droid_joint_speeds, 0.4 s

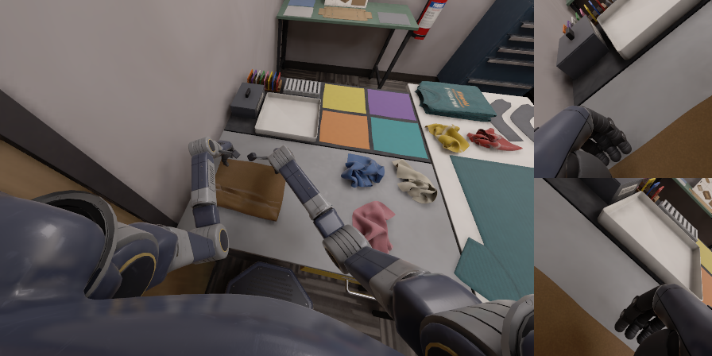R joints -21 35 -24 59 -11 -63 42, 566 68 804, 1 0 -100, 100 9 1, 32, tips 15 23 124, 21 71 125, 4 71 125, -13 71 121, -28 73 110. L joints -6 22 28 76 5 -61 -25, 567 293 794, 1 0 -100, -100 0 -1, 32, tips 15 -23 124, 21 -70 125, 4 -70 125, -13 -71 122, -27 -73 109. Torso joints 616. Base. Head 12 58. Camera 101 15 1462, 52 11 -85, 21 -98 0

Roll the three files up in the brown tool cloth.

[-0.03, 0.00, 0.00, -0.20, -0.04, 0.18, 0.08, 0.66, 0.000, 0.000, 0.000, 0.000, 0.000, 0.000, 0.000, 0.000, 0.000, 0.000, 0.000, 0.000, 0.000, 0.000, 0.000, 0.01, -0.01, 0.00, -0.10, 0.02, 0.11, -0.02, 0.67, 0.000, 0.000, 0.000, 0.000, 0.000, 0.000, 0.000, 0.000, 0.000, 0.000, 0.000, 0.000, 0.000, 0.000, 0.000, 0.000, 0.000, 0.000, 0.000, 0.00, 0.00]
